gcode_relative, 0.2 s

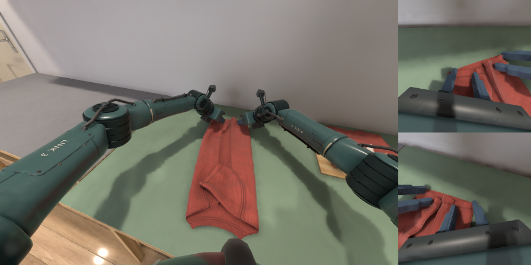R 739 -63 19, 62 37 -70, 51 -86 0, 35. L 736 51 21, 59 -37 -72, -52 -85 1, 35. Base. Head 11 39. Camera 113 17 439, 76 15 -63, 20 -98 0

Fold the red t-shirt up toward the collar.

T1 G91 G1 X0.0 Y0.0 Z0.0 A0.0 B0.0 C0.0 S35.3
T2 G91 G1 X-0.3 Y-0.1 Z-1.8
